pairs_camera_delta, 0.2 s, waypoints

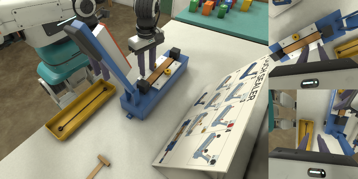R -121 -56 636, 6 66 75, 79 43 -44, 38. L 54 -81 711, 7 67 74, -82 46 -34, 38. Camera 1385, -6 -66 -75

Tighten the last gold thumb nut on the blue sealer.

R: position x=+0 y=-1 z=+0 rotation rx=-0.1 ry=+0.0 rz=+0.0 | L: position x=-9 y=-13 z=+13 rotation rx=+0.6 ry=-0.5 rz=-0.3 grip=+1
